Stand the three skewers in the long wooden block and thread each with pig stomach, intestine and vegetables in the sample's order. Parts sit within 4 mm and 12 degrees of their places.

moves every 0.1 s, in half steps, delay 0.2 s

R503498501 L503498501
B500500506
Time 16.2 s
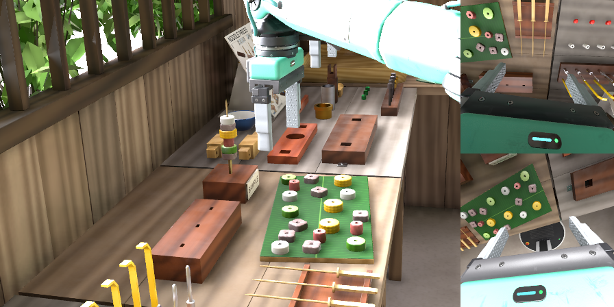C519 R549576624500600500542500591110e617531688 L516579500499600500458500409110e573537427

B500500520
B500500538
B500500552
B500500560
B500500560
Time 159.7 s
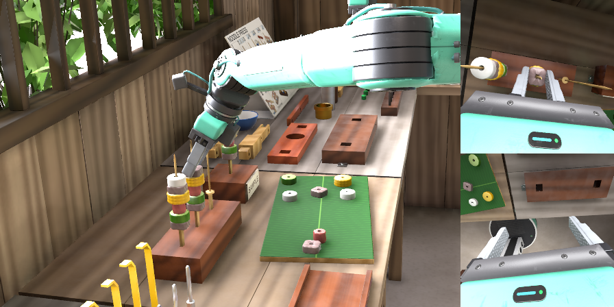C519 R575576668500600500517500599110e652541718 L476608551452587514528500596030e553540467

hold
L502498499
hold
L511496495
L527494491
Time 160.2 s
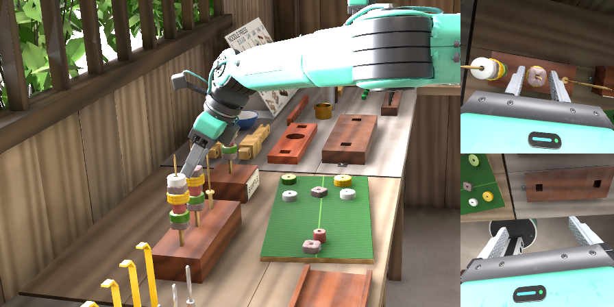C519 R575576668500600500517500599110e652541718 L476608551452587514528500596044e553540467

L551494487e510486474
L578496488e515486463
L593502503e510492474
L592514528e500498500
L589526549e491504524
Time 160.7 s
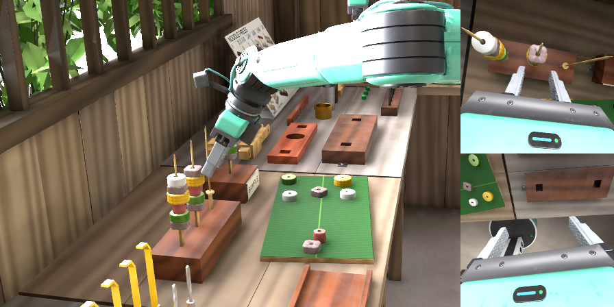C519 R575576668500600500517500599110e652541718 L491608550452586514528500596044e556537460

L584530559e485510537
L585532561e483514547
L584530559e483516555
L585530561e483516557
L585530561
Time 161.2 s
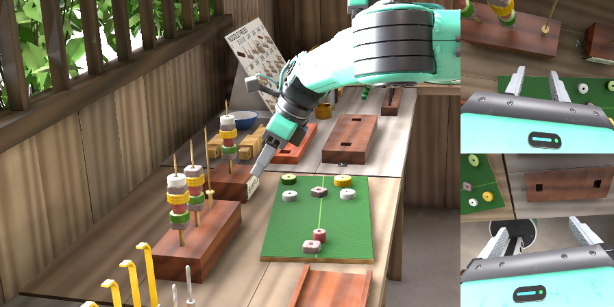C519 R575576668500600500517500599110e652541718 L513616565452586514528500596044e553539469

L584532559
L584530559
L584530559
L585530561
L585532561
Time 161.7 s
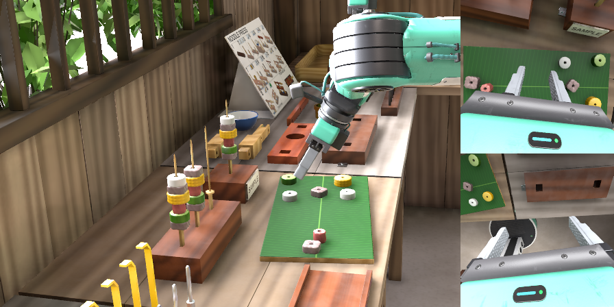C519 R575576668500600500517500599110e652541718 L535624582452587514528500596044e549545487

L583534560
L572536552
L556536539
L539530525
L523518512
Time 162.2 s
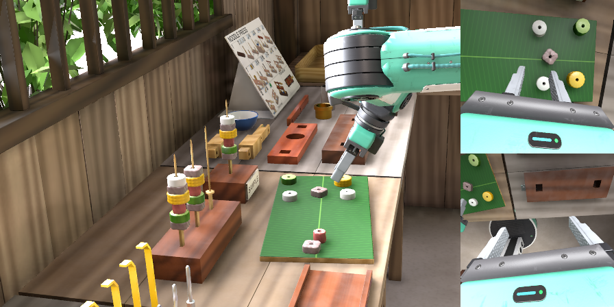C519 R575576668500600500517500599110e652541718 L554634596452587514528500596044e549554507

L511508506
L504502500
hold
hold
hold
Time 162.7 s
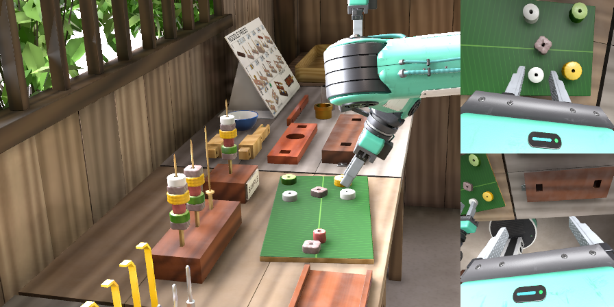C519 R575576668500600500517500599110e652541718 L557636599452587514528500596044e549557510

L499510498
L499522498
L500532500
L500534500500502500500
L500526500
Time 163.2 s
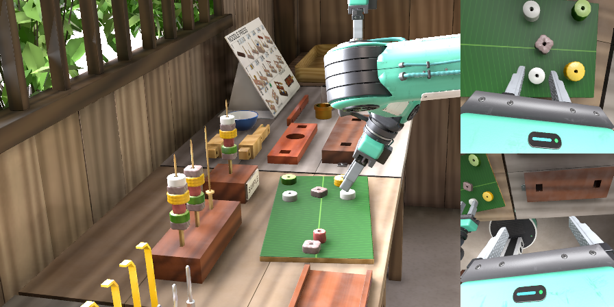C519 R575576668500600500517500599110e652541718 L557641599452587514528500596044e550559510

L499514498
hold
L502500499
hold
hold
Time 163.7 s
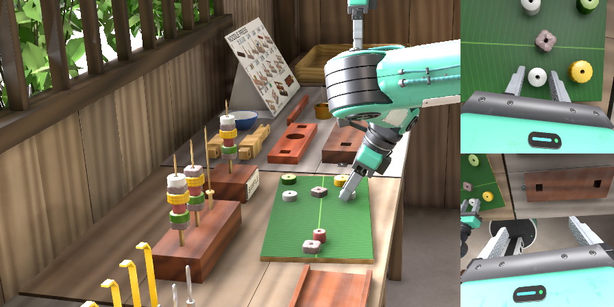C519 R575576668500600500517500599110e652541718 L556645599452587515529500596044e550562511

L501498497500500500497
L501498497500500500496
hold
L502498499501500502497
hold
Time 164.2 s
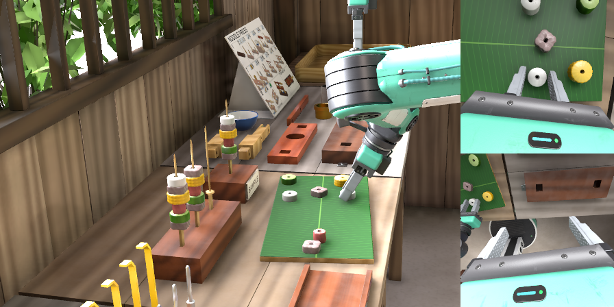C519 R575576668500600500517500599110e652541718 L556645599452587515529500596040e550562511

L501498497500500500497
L501498497
L501498497500500500497
hold
hold
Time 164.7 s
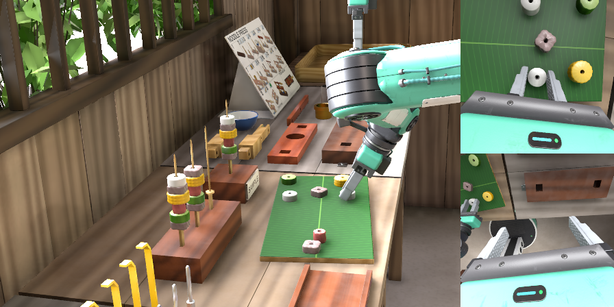C519 R575576668500600500517500599110e652541718 L556645599452587515529500596032e550562511

L502494499
L502478499
L498458496
L487438486
L470424476e492446462
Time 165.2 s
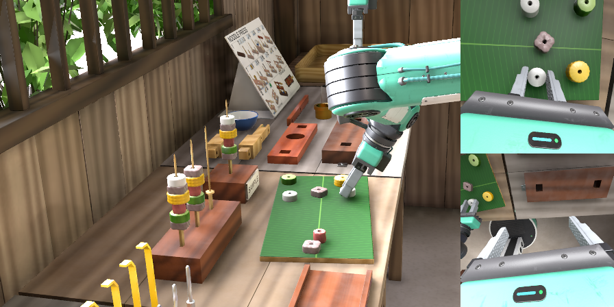C519 R575576668500600500517500599110e652541718 L556641599452587515529500596032e550559510

Re496504500 L448428459e493442442
Re496508500 L429438446e494448426
L419444439
L415444439
L417446438
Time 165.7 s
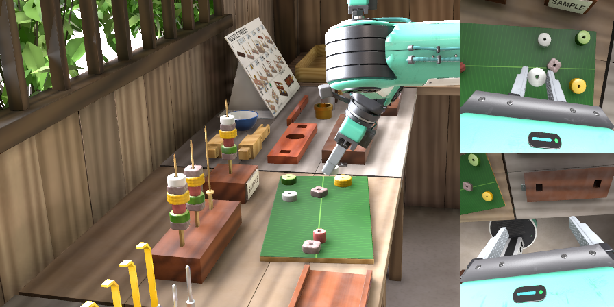C519 R575576668500600500517500599110e652542718 L542624588452587515529500596032e548546494

L417446438500498500500
L417446440
L417448440
L417448438
L417446438
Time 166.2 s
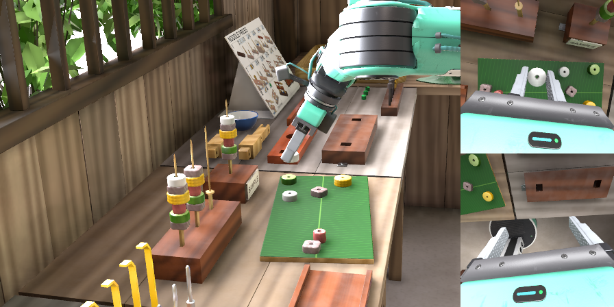C519 R575576668500600500517500599110e652542718 L519610572452587514528500596032e551537475

L417446438e517478453
L417446438e517480458
L417446438501500502500e514488466
L418446442e510492474
L427454451e507490486
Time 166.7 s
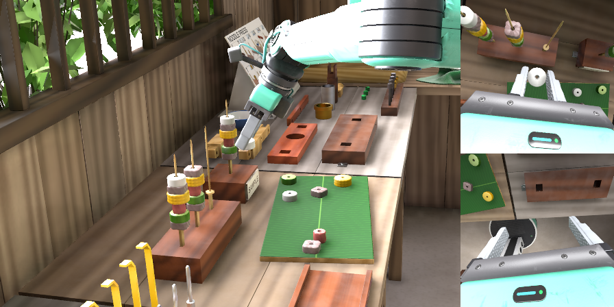C519 R575576668500600500517500599110e652542718 L497596556452587514529500596032e556532462

L440462467
L459474485
L479486496
L493494499
hold
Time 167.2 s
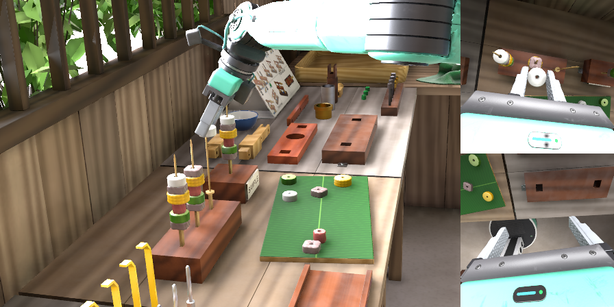C519 R575576668500600500517500599110e652542718 L483588549452587514529500596032e557531461

hold
hold
L496498500
L488496503
L478498505
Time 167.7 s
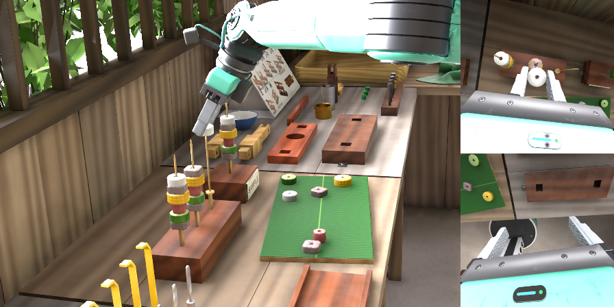C519 R575576668500600500517500599110e652542718 L482588549452586514528500596032e557531461

L473502507
L476506504
L482508503
L492512501
L499516498
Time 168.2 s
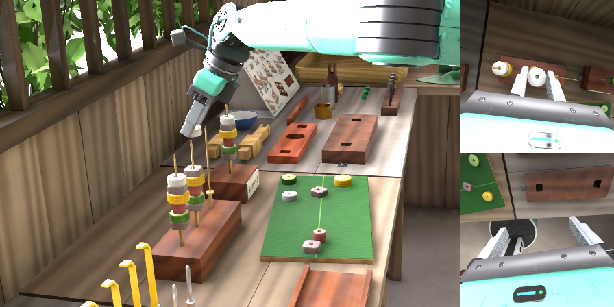C519 R575576668500600500517500599110e652542718 L476589551452587514528500596032e555532466

L503520497
L501524497
L501536497e495514509
L501546497
L502546499
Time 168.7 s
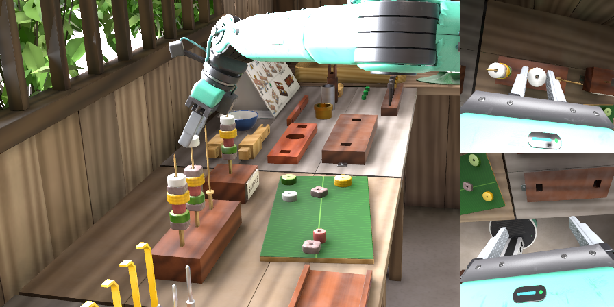C519 R575576668500600500517500599110e652542718 L476596551452586514528500596032e554535466

L502538499
L501524497
L501512497
hold
hold
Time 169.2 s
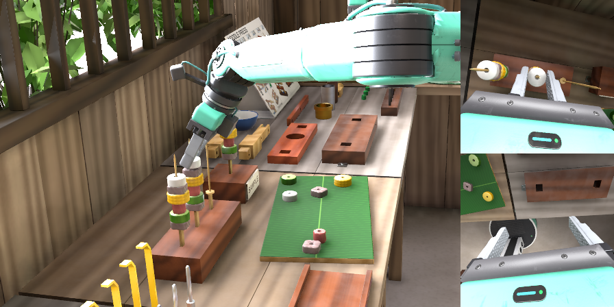C519 R575576668500600500517500599110e652542718 L475605551452586514528500596032e553539467

hold
L503498497500500500512
hold
hold
L502498499
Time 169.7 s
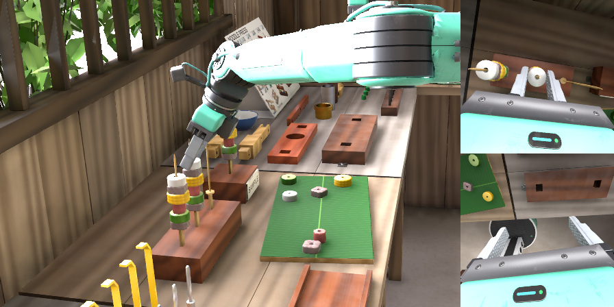C519 R575576668500600500517500599110e652542718 L476605551452586514528500596044e553540467

L511496495
L528494490
L552494489500502500500
L577496493502504499500e514486466
L590506511501508497500
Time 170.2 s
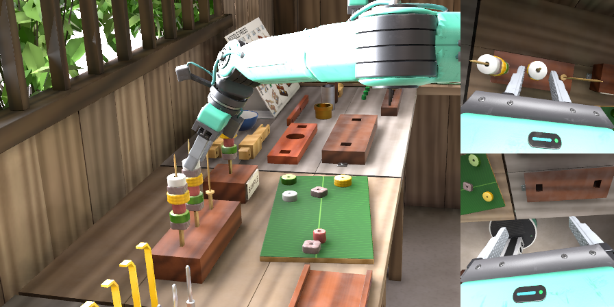C519 R575576668500600500517500599110e652542718 L481604550452586514529500596044e555539463

L587520541499512498500
L580536565499516498500
L574542577499518498500
L575542579499520498500
L575540579499520498500
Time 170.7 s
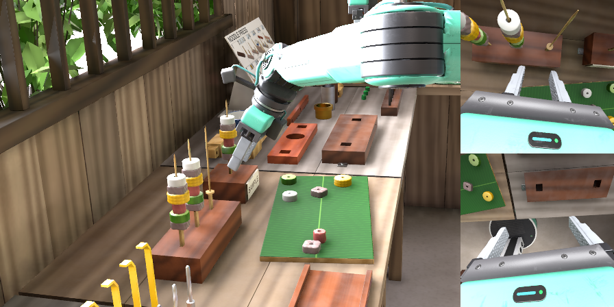C519 R575576668500600500517500599110e652542718 L502611562455587519540500592044e554540465

L577540578500518500500e483518557
L575538579500518500500
L575540579502520499500
L574540577502520499500
L577542578500520500500
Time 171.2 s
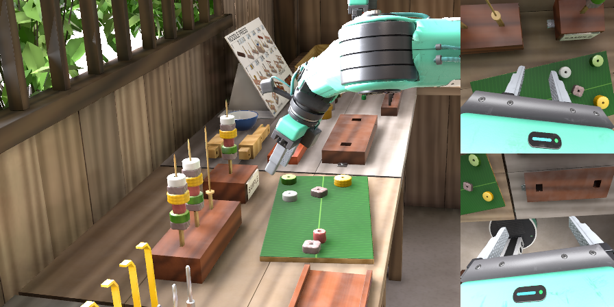C519 R575576668500600500517500599110e652542718 L521622583459587527555500584044e550545480

L574542577501520502500
L564542568503518501500
L554540555503514501500
L538532538501510502500
L521520519501506502500
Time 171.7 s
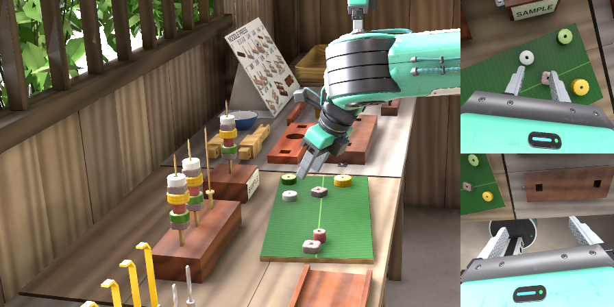C519 R575576668500600500517500599110e652542718 L539633602464587534568500574044e548554496

L509510507502504499500
hold
hold
hold
L504510498
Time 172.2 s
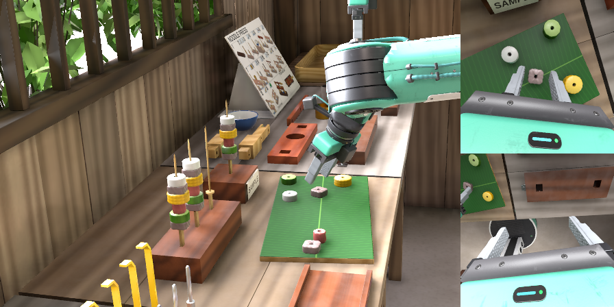C519 R575576668500600500517500599110e652542718 L542636605465587535570500571044e549556499

L504522498
L503532497
L501532497
L501526497
L504514498
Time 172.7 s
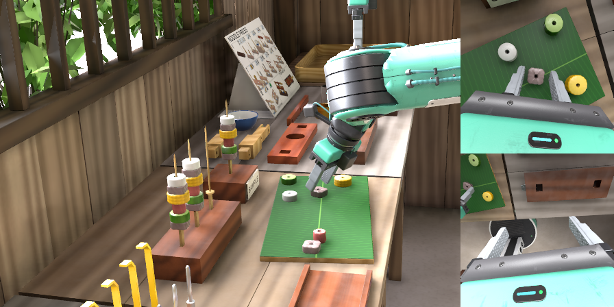C519 R575576668500600500517500599110e652542718 L542642605465587535570500571044e549560500

L503504497
L501500497
hold
hold
L502498499500500500497
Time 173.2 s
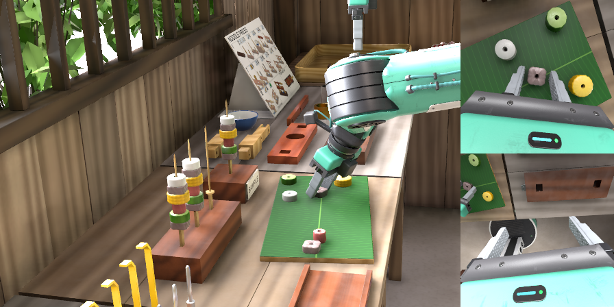C519 R575576668500600500517500599110e652542718 L542645605465587535570500571044e549562500

L502498499500500500496
L501498497501500502497
hold
L501498497500500500497
hold
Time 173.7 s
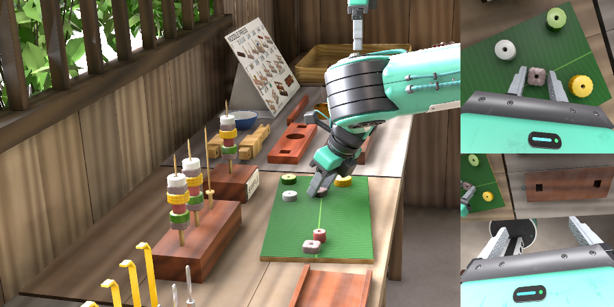C519 R575576668500600500517500599110e652542718 L542645605464586535570500571038e549562500

L502496499500500500497
hold
L501498497500500500497
hold
L501496497
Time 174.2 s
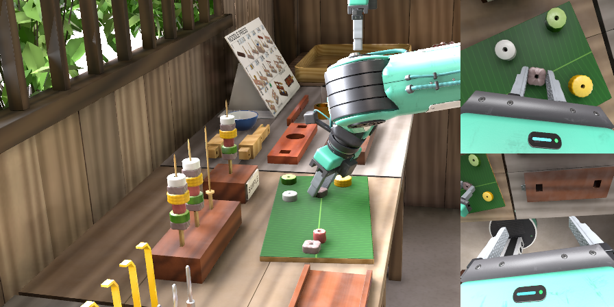C519 R575576668500600500517500599110e652542718 L542645605464587535570500571031e549562500

L501480497500500500497e498482501
L498458496
L486432488500496500500
L472416475500490500500
L450414460499486498500
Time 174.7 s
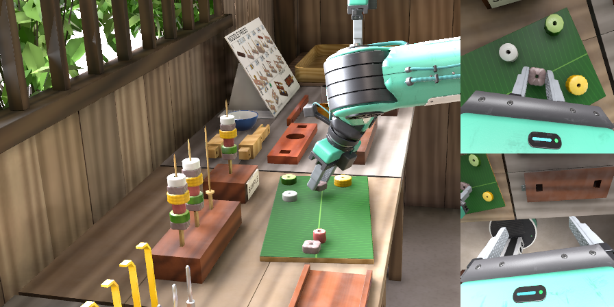C519 R575576668500600500517500599110e652542718 L541637604464587535570500572030e549556499

L434422448499482498500
L425426441499480498500
L424428439500478500500
L422428440498478501500
L425430441498478501500
